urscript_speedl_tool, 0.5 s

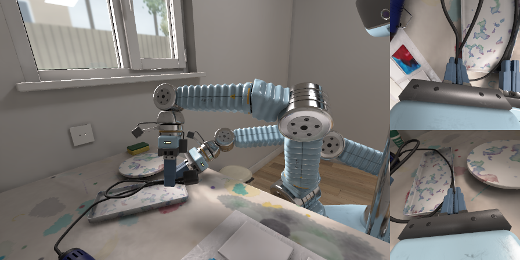R -101 326 566, -86 45 -24, -27 0 96, 6. L -87 267 438, -8 96 -29, 0 29 96, 5. Camera 348, -2 28 96, 100 7 0

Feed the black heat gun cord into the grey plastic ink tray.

speedl(in_tool([0.000, 0.000, 0.000, 0.00, 0.00, 0.00]), a=5) # right
rq_move(237) # right
speedl(in_tool([0.059, 0.049, 0.071, -0.14, -0.03, -0.07]), a=5) # left
rq_move(242) # left
